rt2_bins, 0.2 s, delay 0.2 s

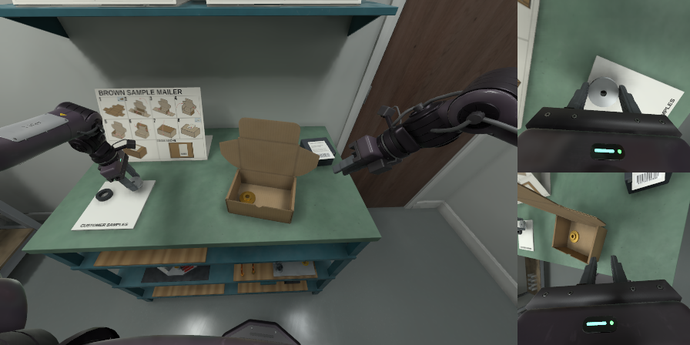R 518 -182 212, 25 46 -85, 28 -88 -40, 25. L 553 521 42, 8 -16 -98, -91 -41 0, 55. Base. Head 6 46. Camera 137 10 576, 69 7 -72, 10 -100 0

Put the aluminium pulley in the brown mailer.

0 128 127 128 128 128 128 196 137 80 138 128 114 121 150 128 128 128 128 128
